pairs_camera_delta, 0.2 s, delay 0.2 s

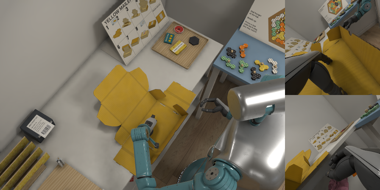R 329 65 1767, -98 17 -5, -17 -87 47, 15, tips 15 32 124, 21 63 125, 4 61 125. L 39 182 1659, -2 44 90, -39 82 -42, 96, tips 16 10 123, 21 -106 124, 4 -107 125. Base. Camera 2365, 1 -47 -88

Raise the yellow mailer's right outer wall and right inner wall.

R: position x=+0 y=+4 z=+11 rotation rx=-1.3 ry=-0.5 rz=+1.9 grip=-11 thumb thumb_x=+0 thumb_y=+5 thumb_z=+0 index index_x=+0 index_y=-7 index_z=+0 middle middle_x=+0 middle_y=-5 middle_z=+0 | L: position x=+2 y=+8 z=+8 rotation rx=-0.7 ry=+0.5 rz=+0.5 grip=-9 thumb thumb_x=-1 thumb_y=-5 thumb_z=+1 index index_x=+1 index_y=+1 index_z=+1 middle middle_x=+3 middle_y=+4 middle_z=+1 | base forward=+0 left=+0 turn_left=+0.0
